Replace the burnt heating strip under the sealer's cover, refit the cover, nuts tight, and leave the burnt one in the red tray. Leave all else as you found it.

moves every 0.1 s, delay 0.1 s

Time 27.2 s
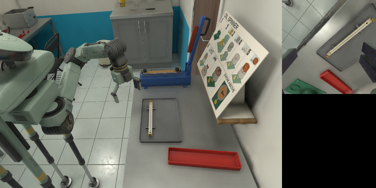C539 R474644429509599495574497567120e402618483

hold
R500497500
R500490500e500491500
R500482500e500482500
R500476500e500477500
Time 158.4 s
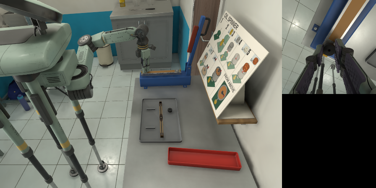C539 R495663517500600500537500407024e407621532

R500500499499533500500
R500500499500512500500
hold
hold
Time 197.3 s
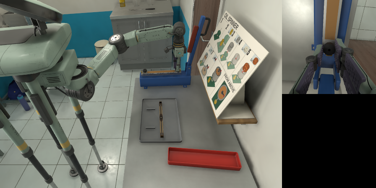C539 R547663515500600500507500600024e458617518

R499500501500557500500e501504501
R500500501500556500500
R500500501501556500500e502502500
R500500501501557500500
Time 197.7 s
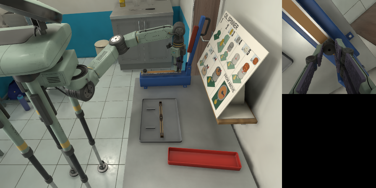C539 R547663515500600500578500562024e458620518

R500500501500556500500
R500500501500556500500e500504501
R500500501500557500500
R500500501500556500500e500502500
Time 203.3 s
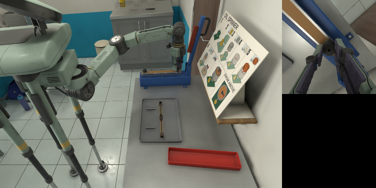C539 R547663515500600500585500553024e459621519

R500500500500556500500e502502500
R500500500500557500500
R500500500500556500500e501502500
R500500500500557500500
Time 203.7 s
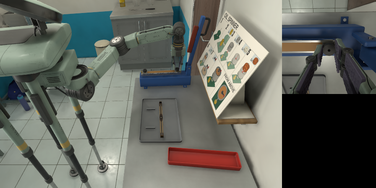C539 R547663515500600500596500473024e459622519

R500500500500556500500e502502500
R500500500500553500500
R500500500500534500500
hold
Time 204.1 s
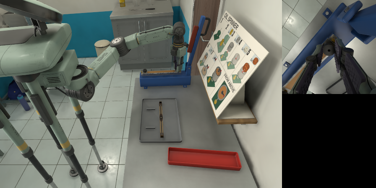C539 R547663515500600500555500417024e459623519

R499500500500502500500
hold
hold
R499500500500477500510e500496500
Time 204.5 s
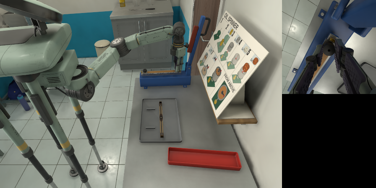C539 R547663515500600500546500411024e459624519

R499500500500453500509
R500500500500445500500e501495499
R501500500500444500500
R500500500500444500500e500496499
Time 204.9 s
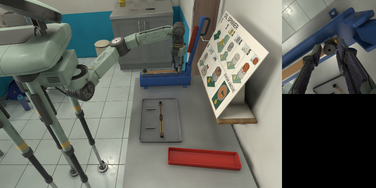C539 R547663515500600500585500448033e459622519

R499500500500445500500
R500499500500443500500e499495499
R500500500500444500500
R500500500500444500500e499495499
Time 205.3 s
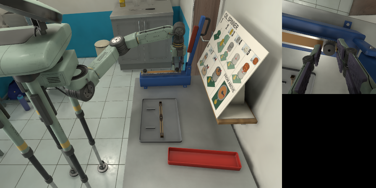C539 R547663515500600500596500528033e459621518

R500500500500444500500
R500499500500444500500e499494499
R500500500500443499500
R500500500500444499500e498495500
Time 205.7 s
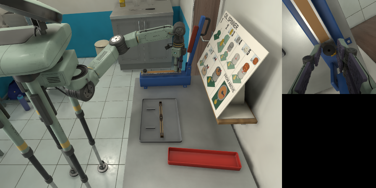C539 R547663515500600500544500590033e459619518

R500501500500444500500
R500500500500444500500e500493498
R500499499500444500500
R500499500500444500500e498493498
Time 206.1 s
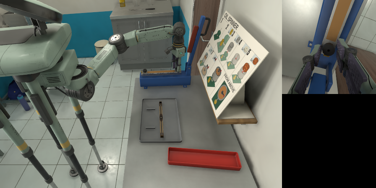C539 R547663515500600501463500593033e458617518

R500500500500443500500
R500500500500443500500e498492498
R500500500500444499500
R500500500500444499500e498492498
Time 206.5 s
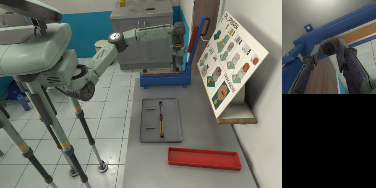C539 R547663515500600500406500535033e458614517

R500500500500443500500
R500499500500444500500e500491496
R500500500500443500500
R500500500500444500500e499491497
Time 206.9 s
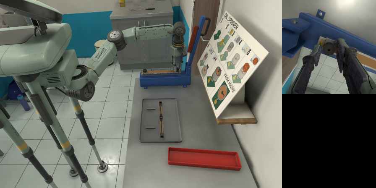C539 R547663515500600500411500454033e457610516

R500500500500451500488
R500500500500489500500
R500500500500531500500e499505502
R500500500500553500500
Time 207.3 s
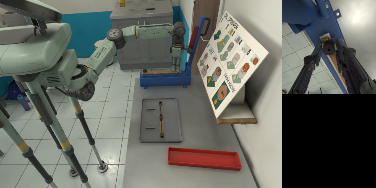C539 R547663515500600500449500414026e457608515

R500500499499556500500e500506502
R500500499499557500500
R500500499500556500500
R499500499500558500500e501508503
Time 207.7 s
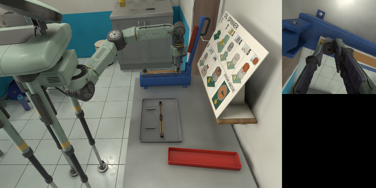C539 R547663515500600500403500476024e457611516

R499500499500556500500
R499500499500556500500e501506502
R499500500500556501500
R499500500500557501500e502506501
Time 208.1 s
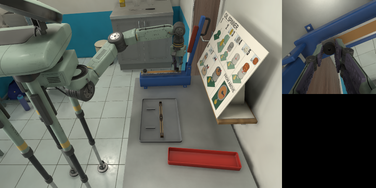C539 R547663515501600500417500556024e457615517

R499500500500556501500
R499500500500556500500e501505502
R499500500500556500500
R499500501500557500500e502504501
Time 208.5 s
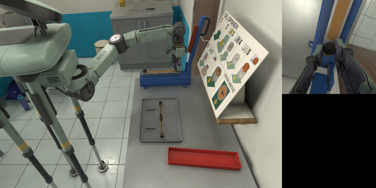C539 R547663515500600500486500599024e458617518

R499500501500557501500
R499500501500556500500e501504501
R500500501500556500500
R500500501500557500500e501503500
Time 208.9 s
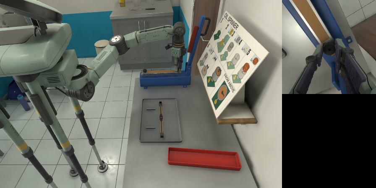C539 R547663515500600500564500577024e458619518

R500500501500556500500
R500500501500557500500
R500500501500556500500e499504501
R500500501500557500500
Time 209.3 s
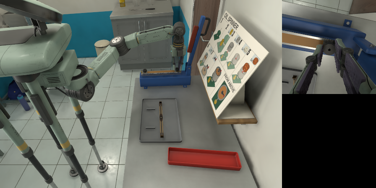C539 R547663515500600500600500504024e459622519

R501500501500556500500e499502500
R501500500500557499500
R501500500500552499500e499503501
R501500500500533500500
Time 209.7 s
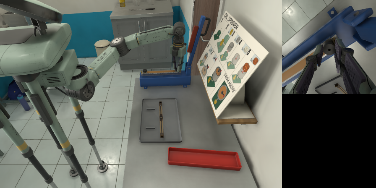C539 R547663515500600500570500429024e459623519

R501500500500512500500
hold
hold
R501500500500477499510
